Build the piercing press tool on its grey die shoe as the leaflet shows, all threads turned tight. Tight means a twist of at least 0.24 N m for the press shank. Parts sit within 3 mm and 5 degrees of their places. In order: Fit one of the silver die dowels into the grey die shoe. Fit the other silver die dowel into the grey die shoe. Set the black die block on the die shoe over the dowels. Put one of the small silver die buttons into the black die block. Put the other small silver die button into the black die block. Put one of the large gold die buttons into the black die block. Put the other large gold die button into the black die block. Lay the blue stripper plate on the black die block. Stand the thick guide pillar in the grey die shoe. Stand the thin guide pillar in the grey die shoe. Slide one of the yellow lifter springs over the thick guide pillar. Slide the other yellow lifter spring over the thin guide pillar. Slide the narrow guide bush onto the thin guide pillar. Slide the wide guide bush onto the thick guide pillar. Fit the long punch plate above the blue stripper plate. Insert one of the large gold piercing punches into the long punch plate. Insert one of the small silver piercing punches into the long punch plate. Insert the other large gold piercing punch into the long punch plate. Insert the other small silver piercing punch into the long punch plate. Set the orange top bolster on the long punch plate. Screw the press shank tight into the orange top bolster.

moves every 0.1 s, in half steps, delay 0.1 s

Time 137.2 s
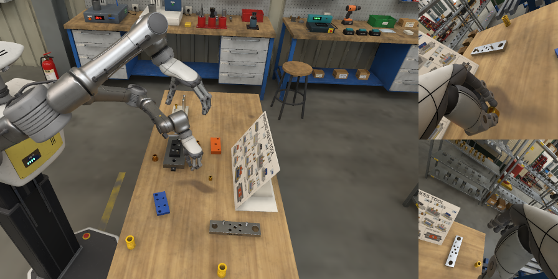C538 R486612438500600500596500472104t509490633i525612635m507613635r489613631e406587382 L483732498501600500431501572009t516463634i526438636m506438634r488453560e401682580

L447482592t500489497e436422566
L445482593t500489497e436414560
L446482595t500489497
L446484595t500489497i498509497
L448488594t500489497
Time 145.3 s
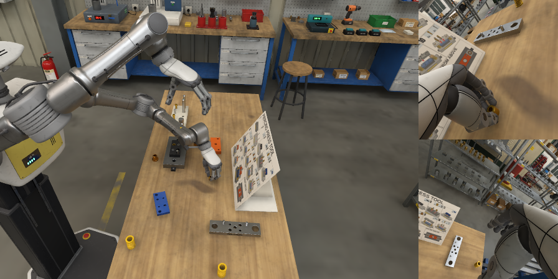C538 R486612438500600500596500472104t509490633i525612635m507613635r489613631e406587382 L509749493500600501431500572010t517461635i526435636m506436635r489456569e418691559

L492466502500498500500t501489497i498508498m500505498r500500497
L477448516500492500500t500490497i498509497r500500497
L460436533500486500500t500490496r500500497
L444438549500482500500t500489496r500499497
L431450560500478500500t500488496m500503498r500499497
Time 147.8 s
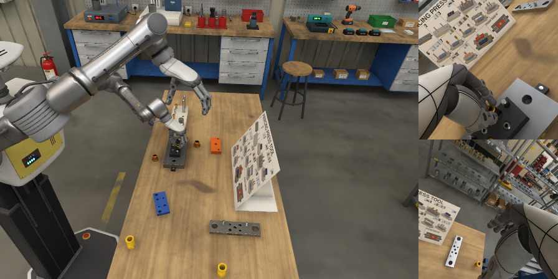C538 R486612438500600500596500472104t509490633i525612635m507613635r489613631e406587382 L465735533499600500404499528009t517461635i526435635m506437635r489454560e370677594

Lt497492497i499506498m501501499
Lt497492497
L497500499499498498500t497492497
L496502500498498496500t497492498
L494506501497500495500t497492498
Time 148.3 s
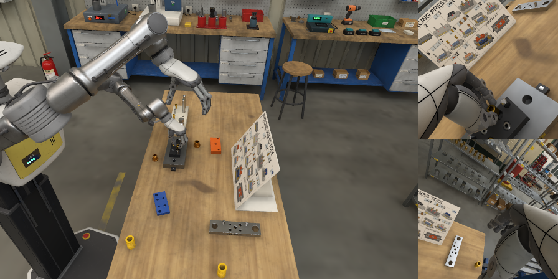C538 R486612438500600500596500472104t509490633i525612635m507613635r489613631e406587382 L465735534500600500404500527009t517461634i526435635m507437635r489454560e370678594

L494512501497500495500t497492498
L496514500498500496500t497492498
L497514499t497492498
L499510498t497492498
Lt497492497
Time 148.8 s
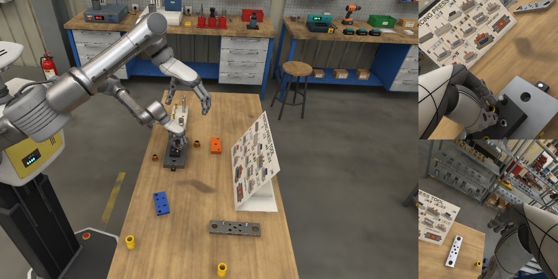C538 R486612438500600500596500472104t509490633i525612635m507613635r489613631e406587382 L464739534503600498404503527010t516462635i526435635m507437635r489454560e366682593

Lt497491497
Lt497491497m500501500
Lt497492498
Lt498496499i500503499
Lt500500499i500501500m500500499
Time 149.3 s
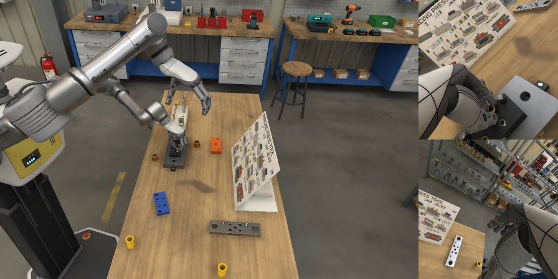C538 R486612438500600500596500472104t509490633i525612635m507613635r489613631e406587382 L465739534503600498404503527010t516462635i526435635m507437635r489454560e366682593

Lt500501500i500499500
Lt500501500m500499500
Lt500501500i499499499m500498500
Lt500502500i500499500
Lt499506500i500495500m500494500r500500501
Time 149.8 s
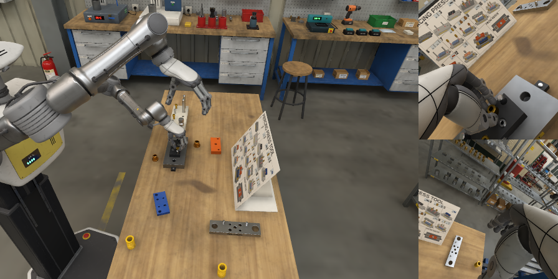C538 R486612438500600500596500472104t509490633i525612635m507613635r489613631e406587382 L465739534503600498404503527013t516463634i526433635m507435635r489454560e366682593

Lt498511500i500491500m500492500r500502505
Lt498515500i500490500m500489501r500501506
Lt497518499i500490500m500489501r500501506
L496490497t497519498i500490500m500489500r500501506
L496474497t497519498i500489500m500489500
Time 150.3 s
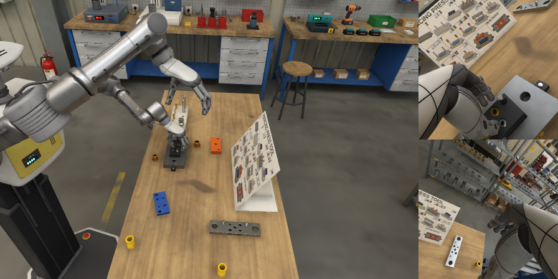C538 R486612438500600500596500472104t509490633i525612635m507613635r489613631e406587382 L465739534503600498404503527044t513481634i526420635m507421635r489455567e366682593

L495464489501510497500t499509500i500489500m500489500r500501503
L494462474501524497500t500501501i500492500m500492500
L493472463502532499500i500497500
L493486459501536502500
L493496459501538502500
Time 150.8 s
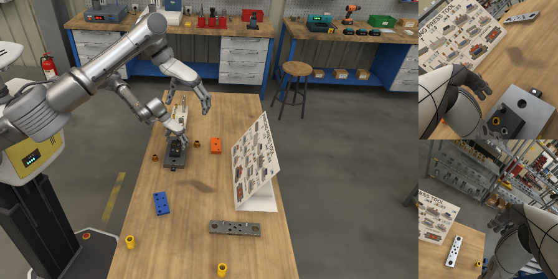C538 R486612438500600500596500472104t509490633i525612635m507613635r489613631e406587382 L464732528504600499410504543067t512492633i526408635m507408635r489457571e372672596

L493500457500538500500t500499500
L491502458500538500500
L491504458500538500500
L491504458500538500500
L493504457500538500500
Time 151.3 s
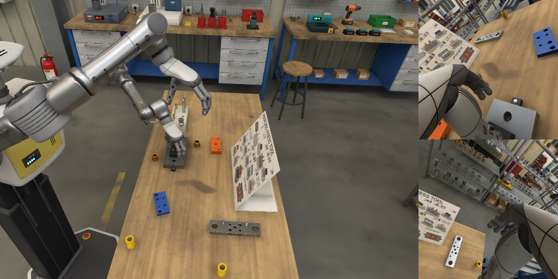C538 R486612438500600500596500472104t509490633i525612635m507613635r489613631e406587382 L462733517503600499431503572067t512491634i526408635m507408635r489457571e382664595

L493504459500538500500
L493504457500538500500
L493502457500538500500
L492502455500538500500
L493502457500538500500
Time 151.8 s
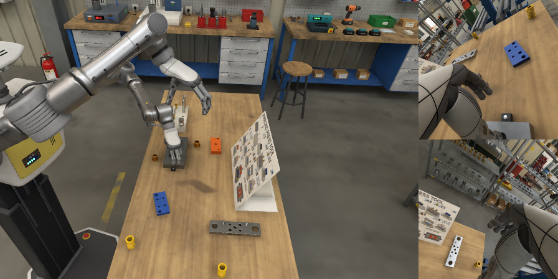C538 R486612438500600500596500472104t509490633i525612635m507613635r489613631e406587382 L461735506503600499460502591067t512491634i526408635m507408635r489457571e393663591

L491504458502538499500
L493502457502538499500
L492504455501536502500
L493504457501536502500
L491502458500538500500
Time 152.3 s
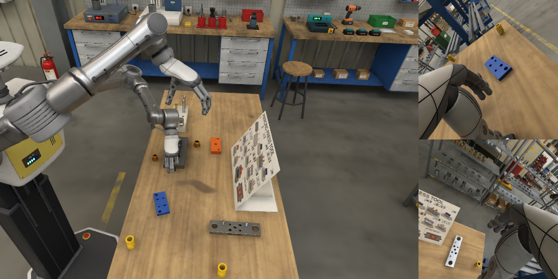C538 R486612438500600500596500472104t509490633i525612635m507613635r489613631e406587382 L459736495502600499493501600067t512491634i526408635m507408635r489457571e403668584

L491502458500538500500
L493502457500536500500
L493504457503536501500
L493504457503538501500
L493504457500538500500
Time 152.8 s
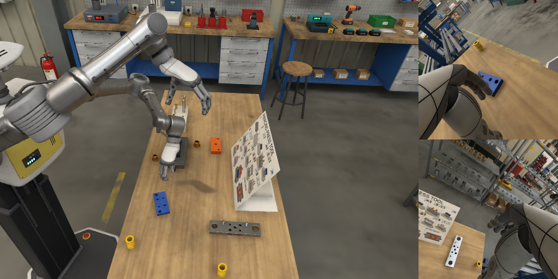C538 R486612438500600500596500472104t509490633i525612635m507613635r489613631e406587382 L457738484502600499528500596067t512491634i526408635m507408635r489457571e414675574

L493502457500538500500
L491502458503536501500
L491502458503536501500
L493504457500538500500
L493504457500538500500
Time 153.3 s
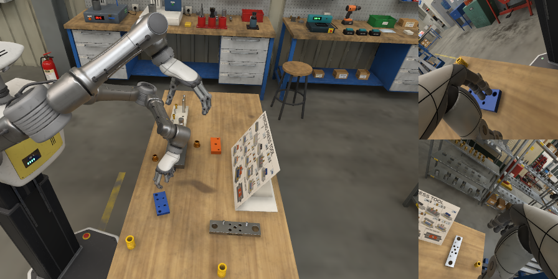C538 R486612438500600500596500472104t509490633i525612635m507613635r489613631e406587382 L456739474501600500556500583067t512491634i526408635m507408635r489457571e422679564

L491504458500536500500
L493504457502536499500
L493504457503538501500
L493502457501538502500
L491502458500536500500
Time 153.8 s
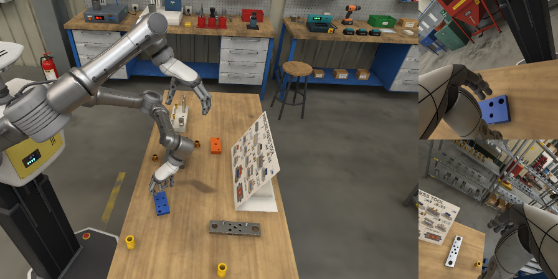C538 R486612438500600500596500472104t509490633i525612635m507613635r489613631e406587382 L454741462500600499583500555067t512491634i526408635m507408635r489457571e433683545

L492502460502536499500
L492502466502530499500
L494502474500520500500
L495500485500512500500
hold
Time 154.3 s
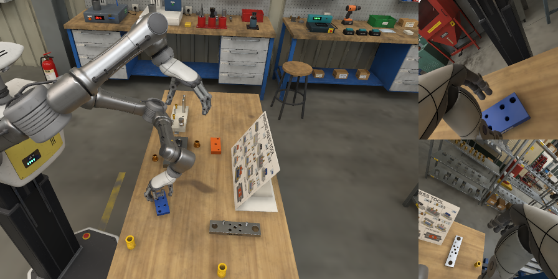C538 R486612438500600500596500472104t509490633i525612635m507613635r489613631e406587382 L453742453500600499595500531067t512491634i526408635m507408635r489457571e438684533

L497498499
hold
hold
L498506496
L500516496
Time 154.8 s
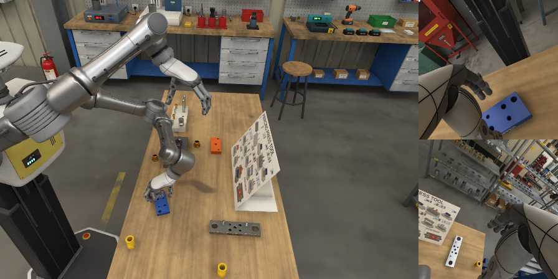C538 R486612438500600500596500472104t509490633i525612635m507613635r489613631e406587382 L453742453500600500595500530067t512491634i526408635m507408635r489457571e438684533

L500528496
L499536498
L497530499
L497520499
L497508499
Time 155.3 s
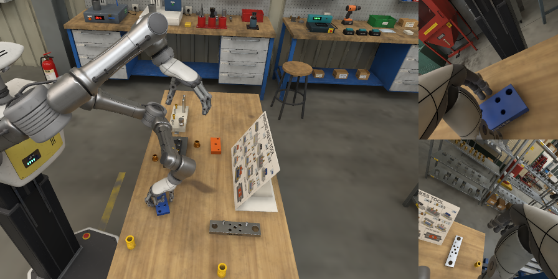C538 R486612438500600500596500472104t509490633i525612635m507613635r489613631e406587382 L454751453500600500595500530067t512491634i526408635m507408635r489457571e437688531

L497502499
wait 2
Lt500497500i500502500m500502500
Lt501494500i500505500m500505500
Lt501491500i500509500m500508500
Lt502490501i500510500m500510500
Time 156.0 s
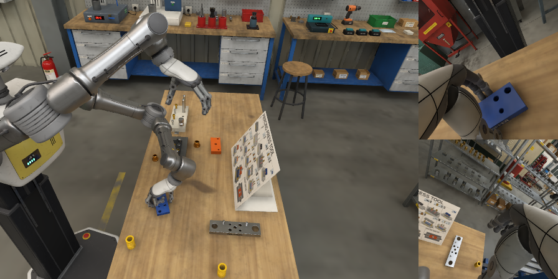C538 R486612438500600500596500472104t509490633i525612635m507613635r489613631e406587382 L454751453500600500595500530056t513485634i526413635m507413635r489457571e437688531

Lt502489501i500511500m500511500
Lt500494499i499503499m499503499
Lt502477495i498510498m499510497r500499498
Lt504462489i498518496m499517494r500500497
Lt504458487i498521496m499520494r500500497
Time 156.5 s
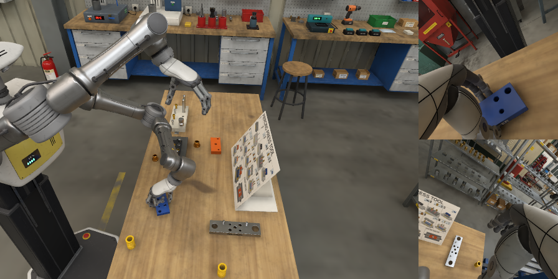C538 R486612438500600500596500472104t509490633i525612635m507613635r489613631e406587382 L454751453500600500595500530050t513482634i526415635m507415635r489456569e437688531

Lt504458486i498524495m499523493r500500497
Lt504458486r500500497
L497494499t504458486r500500497
L497480499t504458486r500499497
L498464501502496499500t504458486r500499497
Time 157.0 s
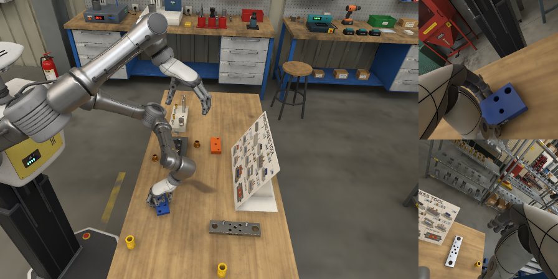C538 R486612438500600500596500472104t509490633i525612635m507613635r489613631e406587382 L454750453500600500595500530049t513482634i526416635m507416635r489456564e437688531

L499442512500486500500t504457486r500499497
L500428527500474500500t504457485r500499497
L500438536500466500500t504457485i498523495m500522493
L499460540500464500500t504457485r500499499
L501478539500462500500t504457485r500499499
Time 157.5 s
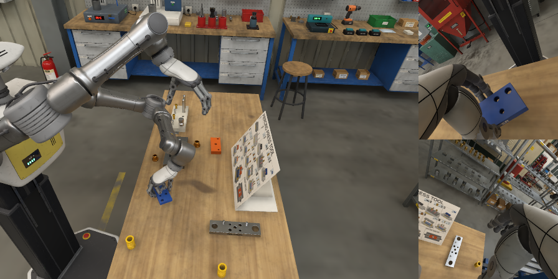C538 R486612438500600500596500472104t509490633i525612635m507613635r489613631e406587382 L454737460500600500586499552049t513482634i527416635m508416635r489454561e434682544

L502484537500462500500t504457485e474484557
L500486538500462500500t504457485e473482555
L501486539500462500500t504457486
L501486539500462500500t504457486
L501486539500462500500t504457485
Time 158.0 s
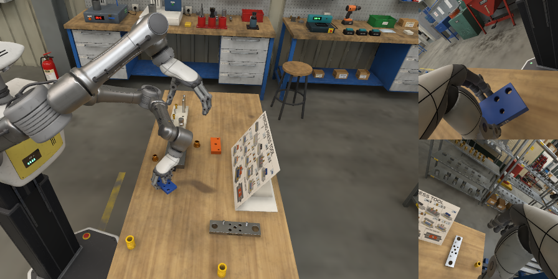C538 R486612438500600500596500472104t509490633i525612635m507613635r489613631e406587382 L456735471500600501562499579049t513482634i527416635m508416635r489454560e426678560

L499486538500462500500t504457485
L501486539500462500500t504457485
L500488538500464500500t504457485
L500486538499464498500t504457485
L501486539499462498500t504457485
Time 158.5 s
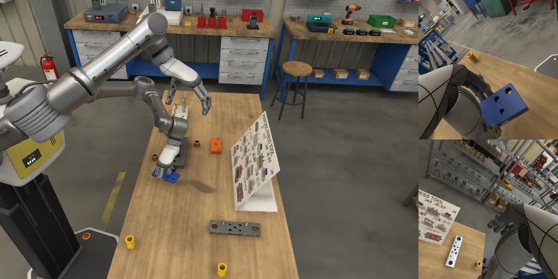C538 R486612438500600500596500472104t509490633i525612635m507613635r489613631e406587382 L456733480500600501534500594049t513482634i527416635m508416635r489454560e418674571

L501486539500462500500t504457485
L500486538500462500500t504457485
L500486538500462500500t504457485
L500486538500464500500t504457485
L500486538502464499500t504457485
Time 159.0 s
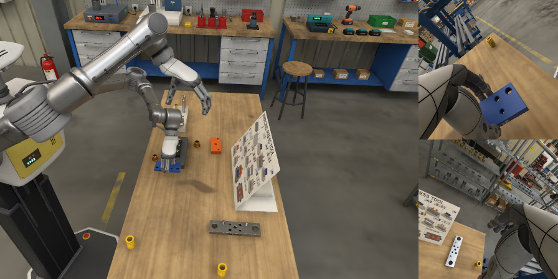C538 R486612438500600500596500472104t509490633i525612635m507613635r489613631e406587382 L457730491500600500499500600049t513482634i527416635m508416635r489454560e407667582

L500486538502462499500t504457485
L500486538499462498500t504457485
L500486538499462498500t504457485m498522493
L501486539500462500500t504457485
L499486538502464499500t504457485
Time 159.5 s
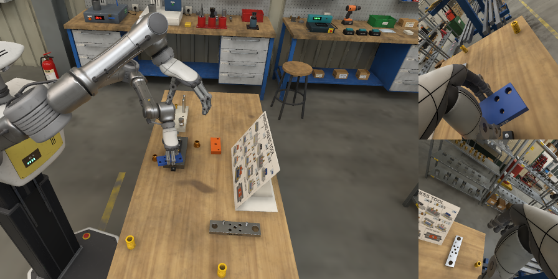C538 R486612438500600500596500472104t509490633i525612635m507613635r489613631e406587382 L459728503500600500462500592049t513482634i527416635m507416635r489454560e394657591

L500486538502464499500t504457485
L500486538500462500500t504457485
L500486538500462500500t504457485
L500486538502462499500t504457485
L500486538502462499500t504457485
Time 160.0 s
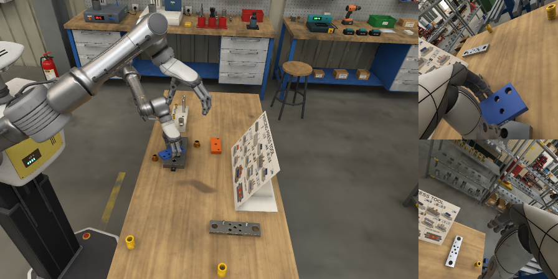C538 R486612438500600500596500472104t509490633i525612635m507613635r489613631e406587382 L460725513499600500432499574049t513482634i527416635m507416635r489454560e385653595

L500486538500462500500t504457485
L499486540500462500500t504457485
L499486540502462499500t504457485
L500486538502462499500t504457485
L500488536502462499500t504457485
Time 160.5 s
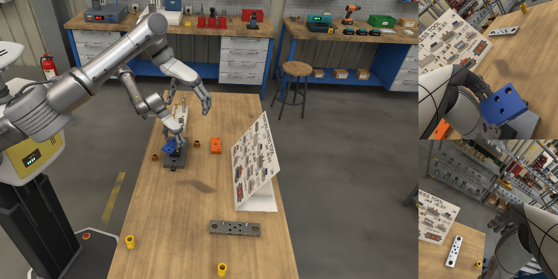C538 R486612438500600500596500472104t509490633i525612635m507613635r489613631e406587382 L461723524500600500411500546049t513482634i527416635m507416635r489454560e377654598

L500488538502462499500t504457485
L500490538502462499500t504457485
L501496539503462501500t504457485
L500512538501464502500t504457485
L500528533500468500500t504457485
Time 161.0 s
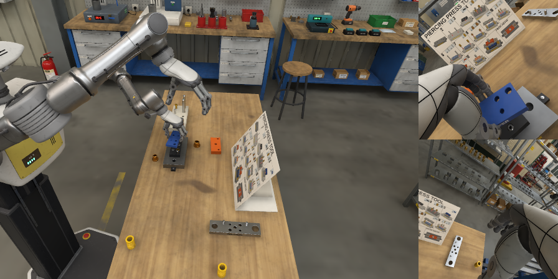C538 R486612438500600500596500472104t509490633i525612635m507613635r489613631e406587382 L462723535499600499401499512049t513482634i527416635m507416635r489454560e371661598

L499536521502478499500t504457485
L497532508503490501500t504457485
L497518499t504457485
L496502497t504457485
Lt504457485
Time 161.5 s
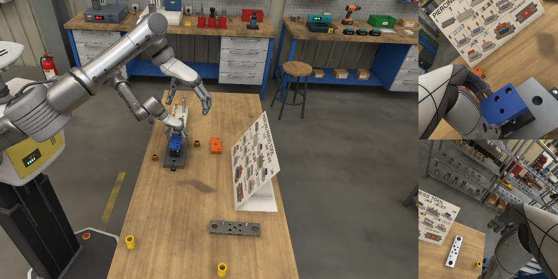C538 R486612438500600500596500472104t509490633i525612635m507613635r489613631e406587382 L462731538499600500400499502049t513482634i527416635m507416635r489454560e370670597

Lt504457485
Lt504457485
Lt504457485
L497500499500498500500t504457485
L496510502t504457485
L495518503500498500500t504457485
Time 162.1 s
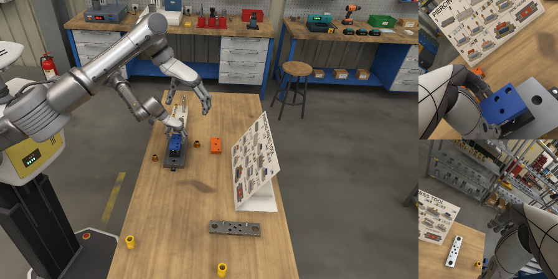C538 R486612438500600500596500472104t509490633i525612635m507613635r489613631e406587382 L462732538499600500400499501049t513482634i527416635m507416635r489454560e369671596

L496520502t504457485
L497520499t504457485
L496518497t504457485
L497512499t504457485
Lt504457485
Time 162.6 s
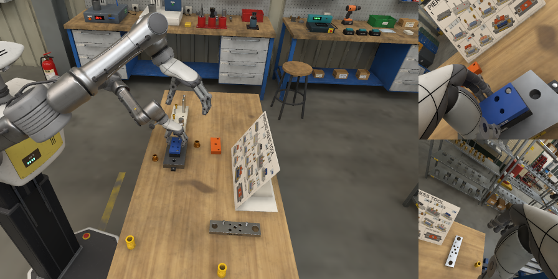C538 R486612438500600500596500472104t509490633i525612635m507613635r489613631e406587382 L462739538499600500400499501049t513482634i527416635m507416635r489454560e368676595

Lt504457485
L496494497t504457485
Lt504457485
Lt504457485
L497498499t502467491i498517497m500516495
Lt500488498i499506499m500506499
Lt500501500i500499500m500499500
hold
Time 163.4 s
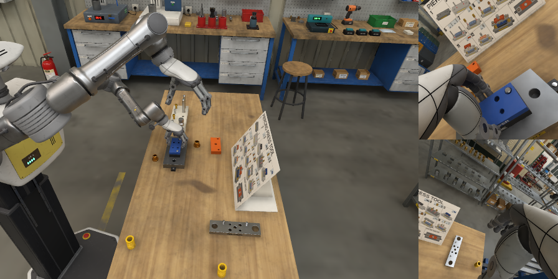C538 R486612438500600500596500472104t509490633i525612635m507613635r489613631e406587382 L462739538499600500400499501052t513483634i526415635m507415635r489454560e368677595

Li500499500m500499500
Lt500499500i500499500
Lt500502500i500497500m500497500
Lt499506499i500494500m499493500r500501503
Lt499509499i500491500m499491500r500501505
Lt499505500i499494500m500494500r500501506
L497494499t500501500i499498500m500499500r500501506
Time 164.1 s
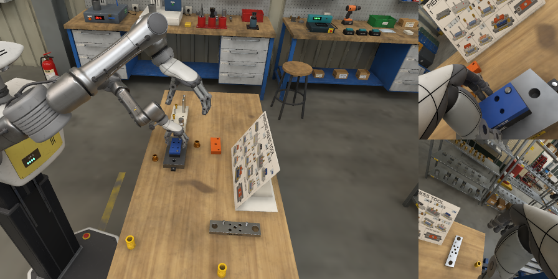C538 R486612438500600500596500472104t509490633i525612635m507613635r489613631e406587382 L462739538499600500400499501069t512491633i526406635m507406636r489455564e368676595

L497480499i499502500m500502500r500501505
L496460502r500501505
L497434517i500502500m500502500r500501503
L499418540500502500500
L499426567500506500500
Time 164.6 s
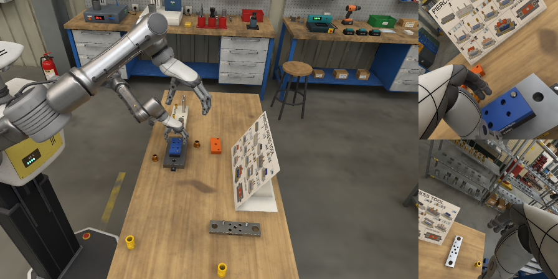C538 R486612438500600500596500472104t509490633i525612635m507613635r489613631e406587382 L462729541499600500400499501067t512491633i525408635m507407636r489456571e367664598

L499444589500508500500
L499466605500510500500
L500482611502510499500
L501492613502508499500
L502494610502508499500
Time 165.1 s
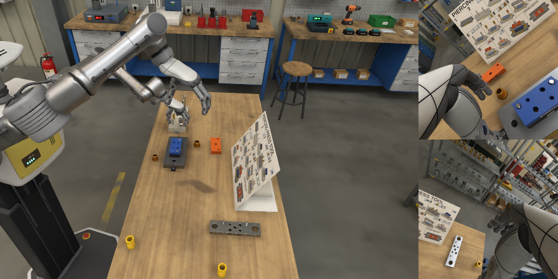C538 R486612438500600500596500472104t509490633i525612635m507613635r489613631e406587382 L463719567499600499400499509067t512491633i526408635m507408636r489457571e356647602

Re502500508 L501494613502508499500e492472502
L501496613502510499500e496492502
L499498614502510499500e505498502
L500496611503510501500e516500501
L499496614503508501500e521510499
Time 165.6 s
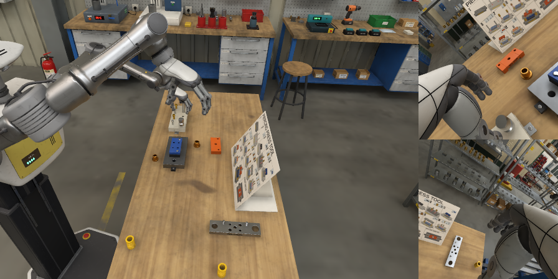C538 R486612438500600500596500472104t509490633i525612635m507613635r489613631e406587382 L464719598500600499402500518067t512491633i526408635m507408636r489457571e355643602

L500494611502508499500e530528499
L499494609502510499500e536536496
L500496602503510501500e550536494
L499496576501506502500e548526493
L497496548503504501500e535518494
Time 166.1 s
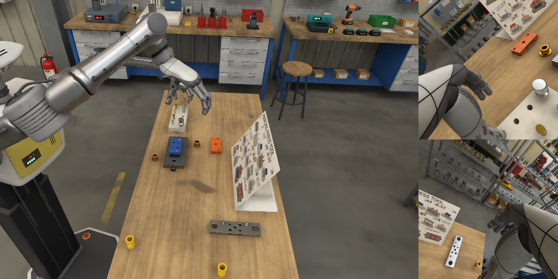C538 R486612438500600500596500472104t509490633i525612635m507613635r489613631e406587382 L465718626500600499403500526067t512491633i526408635m507408636r489457571e363651601

L497496521e521510497
Le513502498
L495496498500500500500
hold
L496498497
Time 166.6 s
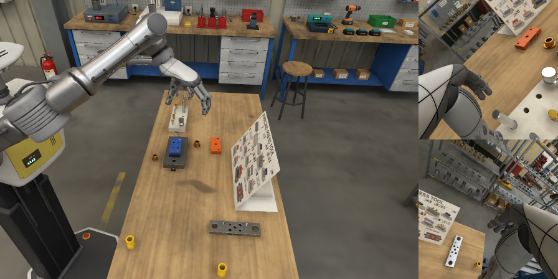C538 R486612438500600500596500472104t509490633i525612635m507613635r489613631e406587382 L465718631499600500404500528067t512491633i526408635m507408636r489457571e365652600

Lt500497501i500502500m500502500
L497506499502500499500t501494501i500505500m500505500
L496516500t501491500i500508500m500509500
L495528498t502490500i500510500m500510500
L496536497t502490500i500511500m500511500
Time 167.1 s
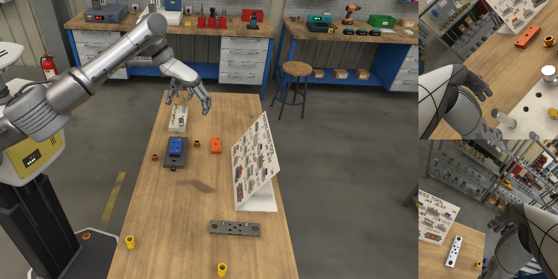C538 R486612438500600500596500472104t509490633i525612635m507613635r489613631e406587382 L465721631500600500404500528053t513484634i526414635m507415636r489457571e365655600

L496532497t502490500i500510500m500506500
L496522497t500497500i500505500m500506500
Lt500497500i500503500
L496500497t500498499i500502499m500503499
Lt501486497i499508499m500507498r500500498
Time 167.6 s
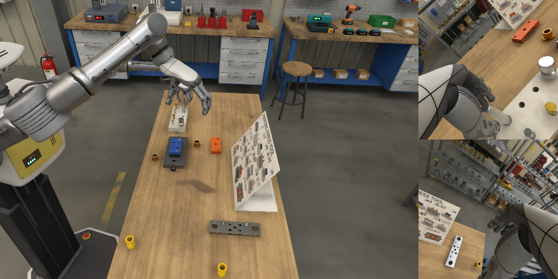C538 R486612438500600500596500472104t509490633i525612635m507613635r489613631e406587382 L465728631500600500404499528033t514475634i526425635m507425636r489457571e366658600

Lt500499500i500501500m500501500r500500501
Lt500495499i500502500m500503499r500500499
Lt499506502i501496501m500497501r500500501
Lt499504501
L495494498
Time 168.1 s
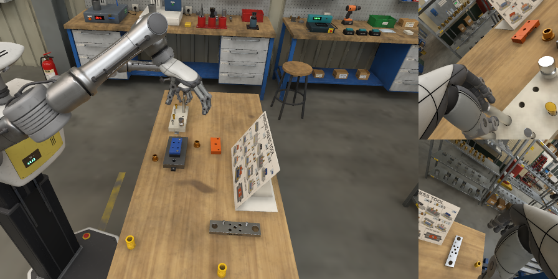C538 R486612438500600500596500472104t509490633i525612635m507613635r489613631e406587382 L465728631500600500404500528027t515471634i526427636m507427635r489457571e366658600

hold
L496496497
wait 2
Lt501496500i500505500m500504500
Lt501494500i500506500m500505500
Li500506500m500505500
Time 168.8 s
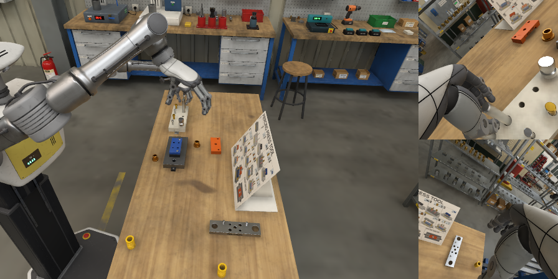C538 R486612438500600500596500472104t509490633i525612635m507613635r489613631e406587382 L465728631500600500404500528025t515471634i526429636m507429635r489457571e366658600

Lt501496500i500506500m500505500
Lt501496500i500506500m500505500
Li500507500m500505500
Lt500498500i499503499m500505500
Lt500496499i499503499m500502499
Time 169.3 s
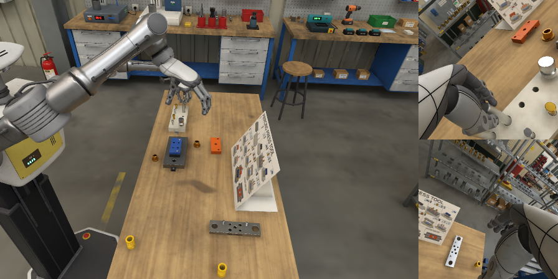C538 R486612438500600500596500472104t509490633i525612635m507613635r489613631e406587382 L465728631500600500404500528013t516466635i526437636m507436636r489457571e366658600

Lt501489497i499505498m500503498r500500498
Lt502482494i498508497m500506496r500500497
L496488497t502482494i498509497m500507496r500500497
L496472497t501483495i498510497m499508497r500500497
L496442497t501483495r500500497
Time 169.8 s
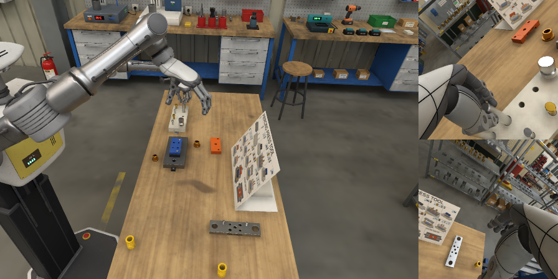C538 R486612438500600500596500472104t509490633i525612635m507613635r489613631e406587382 L465727631500600500404499528010t516464634i526437636m507436635r489456568e365657600

L496410495t501483495r500500497e495450504
L499392485500504500500t501483494r500500497e495440503
L504390467500508500500t501484494r500499497e502444504
L512406443500514500500t501484494r500499497e507458501
L519430420500520500500t501484495i497511496e513470500
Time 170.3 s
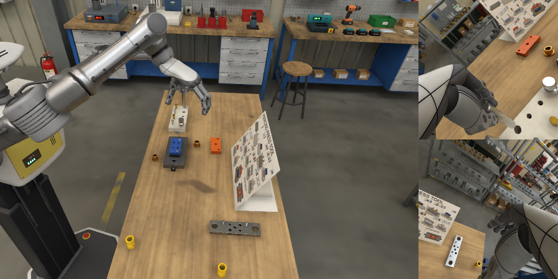C538 R486612438500600500596500472104t509490633i525612635m507613635r489613631e406587382 L466703627500600501405500531009t516463634i526437636m506437635r489456563e363643601

L525456404500526500500t501484495r500499498e519482498
Re503506512 L526478394498528501500t501484495e525486497
L527490389498528501500t501484495i498511496r500499499e528488493
L522498389498528501500t501484495r500499499e530490492
L519500387497530499500t501484495e534488492
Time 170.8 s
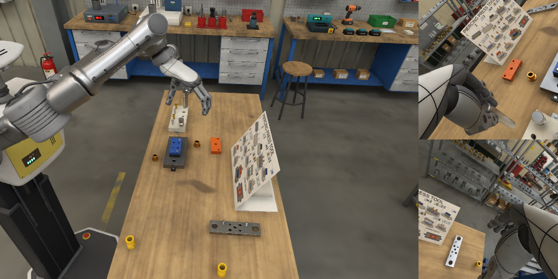C538 R486612438500600500596500472104t509490633i525612635m507613635r489613631e406587382 L473696601500600501415499553010t516463634i526437636m506437635r489454561e368639600

L512502387497530499500t500484494e531488491
L507500386499530498500t500484494e531484491
L498502385499530498500t500484494e531484491
L491500384497530499500t500484495e533482491
L483500386497530499500t500484495
